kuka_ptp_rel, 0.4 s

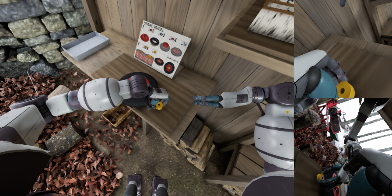R joints 5 31 19 123 -78 92 80, 450 -259 1051, 52 51 -69, -43 85 30, 119, tips 21 -14 152, 30 128 154, 6 130 154. L joints 53 39 -72 122 42 -61 19, 484 -38 904, 1 0 -100, -53 85 -1, 37, tips 21 -29 153, 34 -87 155, 8 -87 154. Torso joints 559. Base. Head 5 56. Camera 111 6 1527, 56 5 -83, 9 -100 0

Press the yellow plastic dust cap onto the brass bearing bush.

L: PTP_REL {A1 3.70, A2 0.93, A3 3.67, A4 3.69, A5 4.39, A6 -5.57, A7 3.06}
L: GRIP(22.8)
